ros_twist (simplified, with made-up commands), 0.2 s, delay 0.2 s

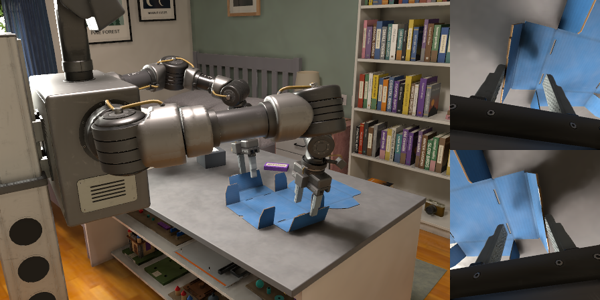R 599 -142 683, 0 20 -98, 1 -98 -20, 60. L 598 167 683, 0 -20 -98, 1 -98 20, 60. Base. Camera -112 -973 1209, 45 83 -31, 87 -49 -3

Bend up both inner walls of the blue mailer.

right_twist: {linear: {x: 0.002, y: -0.120, z: -0.101}, angular: {x: 0.28, y: 0.00, z: 0.00}}
right_gripper: {position: 0.026}
left_twist: {linear: {x: 0.000, y: 0.122, z: -0.101}, angular: {x: -0.30, y: 0.00, z: 0.00}}
left_gripper: {position: 0.026}
cmd_vel: {linear: {x: 0.000, y: 0.000}, angular: {z: 0.00}}
